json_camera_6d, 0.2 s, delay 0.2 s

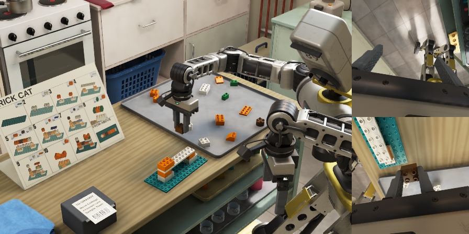R 20 34 1813, 1 85 53, -76 -34 55, 30. L 230 178 1238, 0 85 52, -9 -52 85, 110. Base. Camera 1081, 0 -85 -52
{"right": {"position": [0.020, 0.034, 1.813], "rotation": [-0.646, 0.406, -0.646, -0.763, -0.338, 0.551], "gripper": 0.030}, "left": {"position": [0.230, 0.178, 1.238], "rotation": [-0.996, 0.045, -0.075, -0.087, -0.520, 0.850], "gripper": 0.110}, "base": [0.000, 0.000, 0.000]}

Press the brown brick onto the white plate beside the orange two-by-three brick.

{"right": {"position": [-0.002, 0.077, 1.728], "rotation": [-0.635, 0.406, -0.657, -0.773, -0.334, 0.540], "gripper": 0.000}, "left": {"position": [0.230, 0.178, 1.237], "rotation": [-0.996, 0.046, -0.075, -0.088, -0.520, 0.849], "gripper": 0.110}, "base": [0.000, 0.000, 0.000]}
